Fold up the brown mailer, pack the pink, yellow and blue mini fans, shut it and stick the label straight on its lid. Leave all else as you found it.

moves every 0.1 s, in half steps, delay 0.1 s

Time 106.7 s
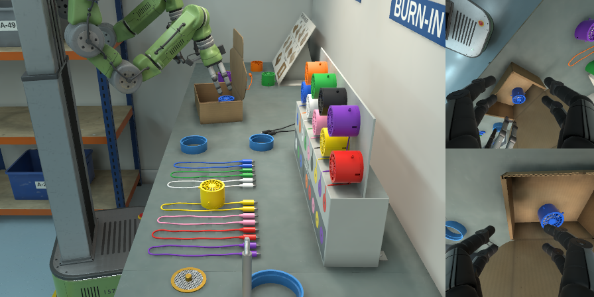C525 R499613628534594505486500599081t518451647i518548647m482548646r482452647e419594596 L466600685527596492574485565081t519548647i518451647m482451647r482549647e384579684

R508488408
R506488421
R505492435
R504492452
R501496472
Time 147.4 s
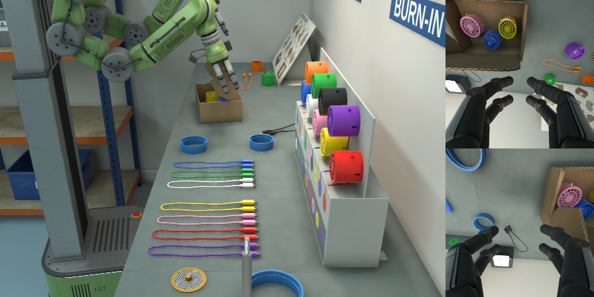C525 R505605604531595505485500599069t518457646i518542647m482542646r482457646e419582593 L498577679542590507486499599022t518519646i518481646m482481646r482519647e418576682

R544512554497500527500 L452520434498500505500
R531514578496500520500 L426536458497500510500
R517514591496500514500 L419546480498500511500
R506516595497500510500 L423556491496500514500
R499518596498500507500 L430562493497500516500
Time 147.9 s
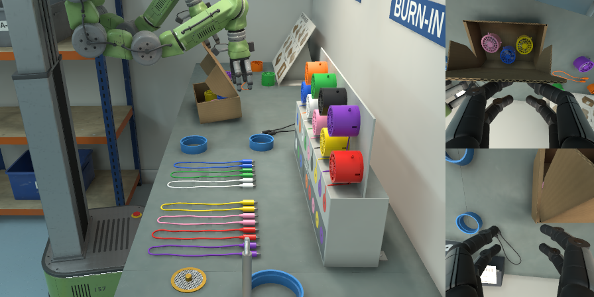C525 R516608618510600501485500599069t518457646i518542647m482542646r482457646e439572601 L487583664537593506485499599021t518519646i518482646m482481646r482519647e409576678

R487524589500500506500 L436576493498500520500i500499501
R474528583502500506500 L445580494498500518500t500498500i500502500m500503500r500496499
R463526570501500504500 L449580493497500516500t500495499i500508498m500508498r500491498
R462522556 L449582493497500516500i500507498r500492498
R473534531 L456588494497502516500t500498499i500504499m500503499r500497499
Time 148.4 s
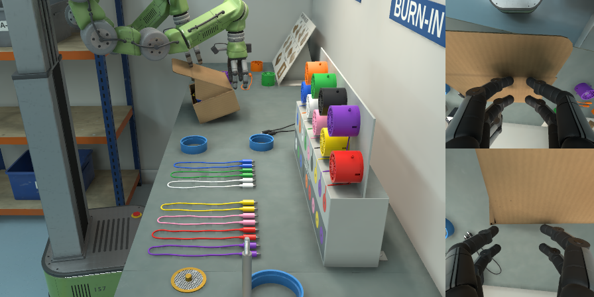C525 R512614640504600500486501599068t518457646i518542646m482542646r482457646e441572611 L471602662524597504485500599018t518517646i518483646m482484646r482516646e396583681

R485550512i500504500 L463588496499500515500t500505502i500494502m500494502r500506502
R491554499i500505501 L465574495499500515500r500507502
R495544498i500506501 L464554494498500513500t501506502
R495524498 L468540494497500510500t500502500m500496501r500504501
Ri500504501 L478534497t500500499m500496501
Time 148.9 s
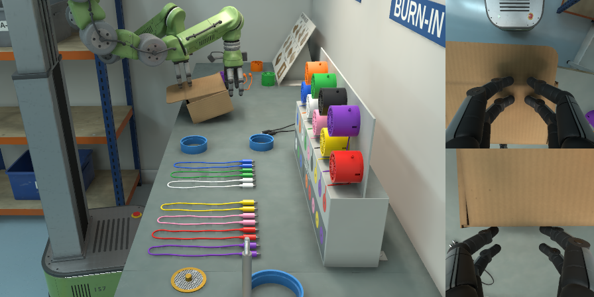C525 R509623645503600501486500599068t518457646i518542646m482542646r482457646e439577612 L461621661511599502486499599022t518519647i518482647m482483646r482517646e389592683

L491532499r500503501
L498540501t500499500r500503501
L505548502m500496502
L510554505r500502503
L511556507m500495505r500501505
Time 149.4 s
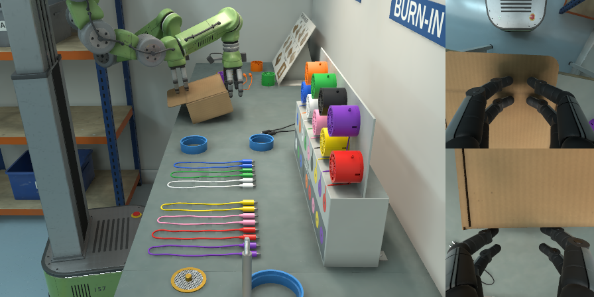C525 R509623645505600501487500599069t518457646i518543647m482542646r482457646e439577612 L459625660513599501486501599022t518519647i518481647m482483643r482520643e387596684

R498508501 L506554506m500494506
R507506502501500502500 L507504502501500502500r500500506
Lm500493507r500500507
Rt501500500
hold
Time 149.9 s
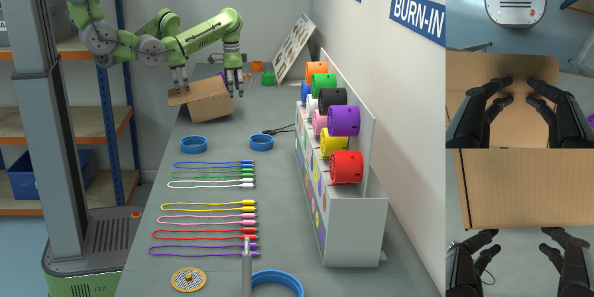C525 R510624645505600501488500599072t518457646i518545647m482542646r482457646e439578612 L460624660516599502486500599023t518519647i518481647m482482647r482519647e386597684

Ri500500499 Lm500494503
R501498497i500499499 L500512500
R512502498 L511512500m500494502
R521500499 L517510500
R526496502t500500501i500499500 L520506502m500493501r500503501e518492496
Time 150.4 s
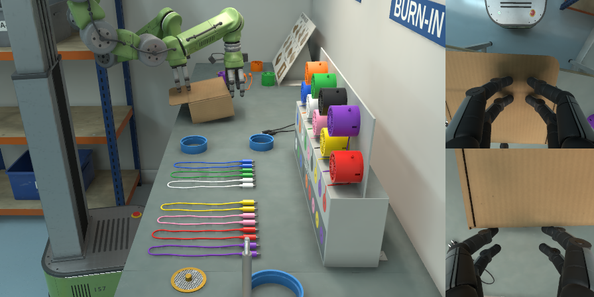C525 R511623645505600501487500599071t519457646i518545646m482542646r482457646e440577612 L461624660515599502485500599023t518519647i518481647m482482648r482518648e388596684

R522486501i500499500 L515506501e512492498
R511472500e509490501 Lr500503500e504494501
R482468498 Lm500496500
R442482493499498503500t500500499 Lm500497500
R421500492 Lr500502500
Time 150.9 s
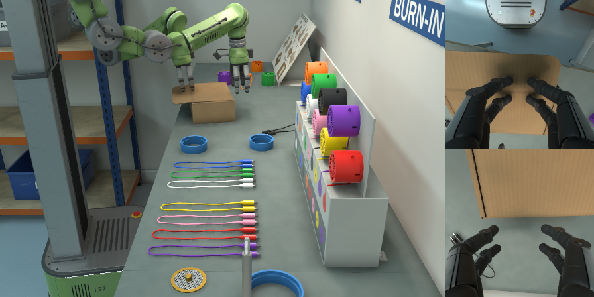C525 R514619645505600501487500599071t519457647i518544646m482542646r482457646e443574613 L464624660513599502486500599022t518519647i518481646m482479648r482519648e390594683

R430514493 Lm500498500
R456522494 L500506500m500499500r500502500
R480526496
R495524498 Lm500499500
R500512500 Lm500501500
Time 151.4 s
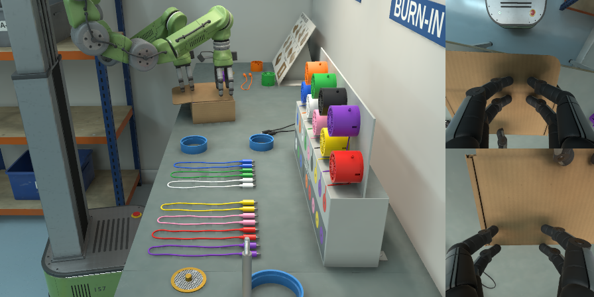C525 R500622644504600500487500599071t519457646i518544646m482542646r482457646e432580610 L464624660513599502486500599022t518519647i518481646m482479647r482519647e390594683

hold
hold
L479500505499502504500t500499500m500502500r500501500
L456494509499502509500
L445494506
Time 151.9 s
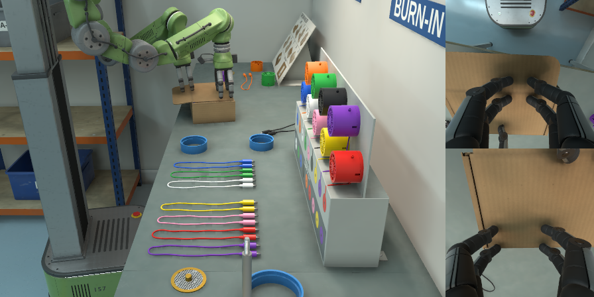C525 R500624644503600501487500599070t519457646i518543646m482542646r482457646e432581610 L463624661512599501486500599022t518519647i518481646m482479647r482520647e389594683

Ri500499501 L447498500r500499500
L461512497
L478526497t500501500
L493534498
L502536499
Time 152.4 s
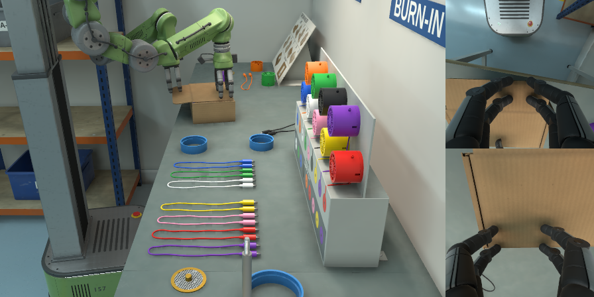C525 R500623644504600500487500599070t519457646i518543647m482542646r482457646e432581609 L452625661510600501487500599022t518518647i518481647m482481647r482519647e381595686

L506538500
L509534501
Ri500499500 L507524502
R500500500 L501514502
R512490509499500498500 L480500498
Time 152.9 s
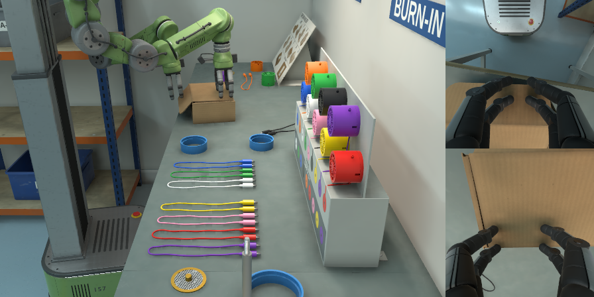C525 R500623644504600501487500599070t519457646i518543647m482542646r482457646e432581610 L453632661510600501486501599023t518519647i518481647m482483646r482518646e380598686

R527478516499500496500 L456486496m500497501r500502501
R551480518 L443474495m500497501
R564492514i500501500 L440468493
R555510506 L458460494499502498500m500499500
R535522503 L477452495500502494500m500501500
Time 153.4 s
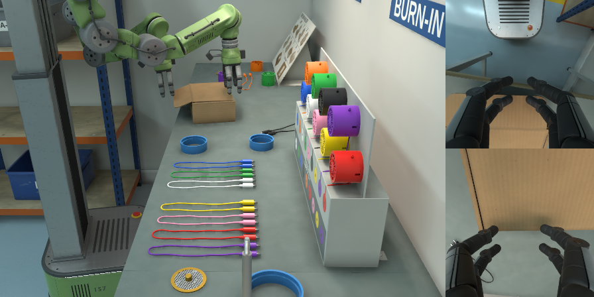C525 R510621647505600500487501599069t519457646i518543647m482542646r482457646e440576613 L443628660510600501486500599023t518519647i518481647m482480647r482519647e373596690

R510532499 L492450496502500493500
R495530498 L499454498
R490520497 L502470499501500497500
hold
Le484468510
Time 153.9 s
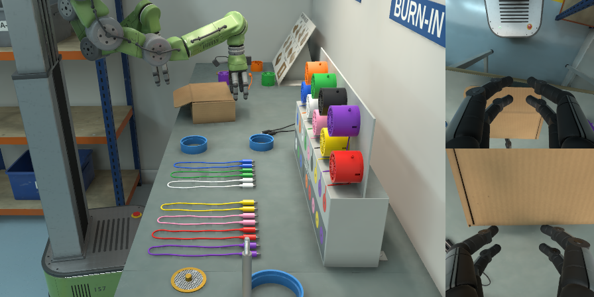C525 R513627647505600500487501599070t519457646i518543647m482542646r482457646e442577614 L441616659514599502487500599023t518519647i518481647m482481647r482519647e372590691

Le484468510
hold
hold
R496498499i500500499 L496500499
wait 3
Re502498499 L499538496499500504500e498514501
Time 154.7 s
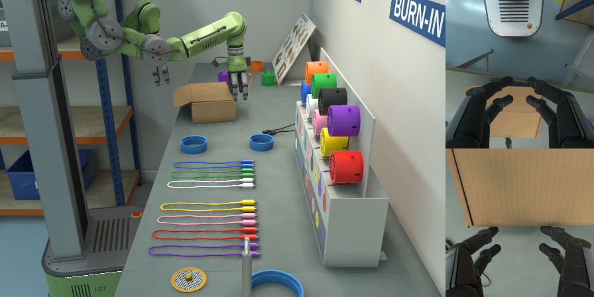C525 R513627647505600500487501599070t519457646i518543646m482542646r482457646e441578614 L441616659514599502487500599023t518519647i518481647m482481647r482519647e372590691

Ri500500501e502496499 L501574496499500509500e496524501
R497498499 L505590496
L510580499499500504500
L518548502
L527512503
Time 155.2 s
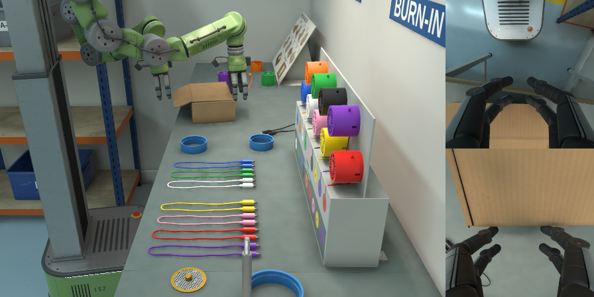C525 R513627647505600500487501599070t519457646i518543647m482542646r482457646e441577614 L442633659509600501487500599023t518519647i518481647m482481647r482519647e371597691

L531484504
L535470505r500499500
L542458504501500496500
L546454505
L551458506501498496500r500499499
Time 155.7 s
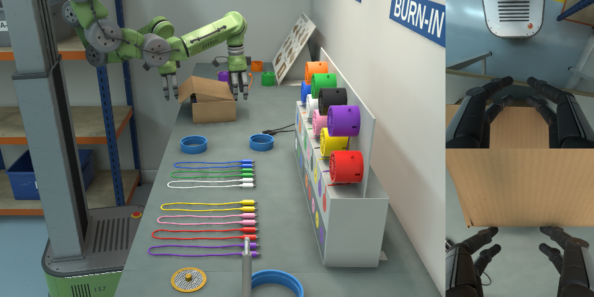C525 R513627647506600500487501599069t519457646i518542647m482542646r482457646e442577614 L450631660509600501488500599023t518519647i518481647m482481647r482520647e378596687

L553468507e547480484
Rt499501500i500502499e500504500 L553482507501500496500e542480487
Rt499501501 L549492506
L529498503
Lr500500501
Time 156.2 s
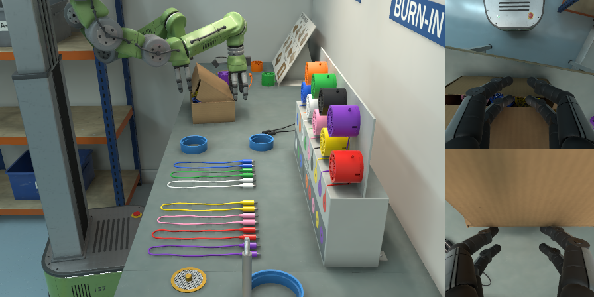C525 R513627647505600500487501599069t518457646i518542646m482542646r482457646e441578614 L463625662511599501488500599023t518519647i518481647m482481647r482519646e388592684

hold
Rt501500499 Lm500499500
R496496499i500502500 L498498501
R497486499500502500500
R496476495
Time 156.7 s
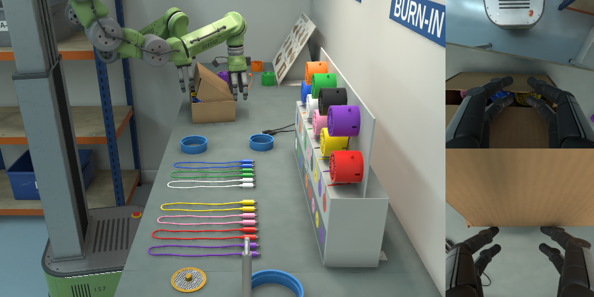C525 R513627647505600500487501599069t518458646i518543646m482542646r482457646e441578614 L464624662512599501488500599023t518519647i518481647m482481647r482519647e389592684

R488472491501502502500
R475474488501500504500
R450462486
R428446487i500499500
R414438492
